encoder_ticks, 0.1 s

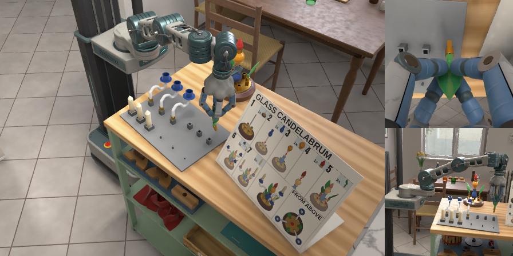R joints 14 4 56 30 -59 96 88, 698 -155 147, -1 -9 -100, 68 -73 6, 11, tips 0 -15 157, 16 0 156, 0 15 156, -15 0 157. Torso joints 587. Base. Camera 1266 -898 1042, -47 51 -72, 74 67 0
2212,2091,2686,2388,1377,3140,3049,11,0,-15,157,16,0,156,0,15,156,-15,0,157,587,0,0,2048

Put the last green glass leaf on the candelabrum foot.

2210,2079,2595,2491,1516,3125,2788,0,0,-11,156,12,0,154,0,11,155,-10,0,155,587,0,0,2048
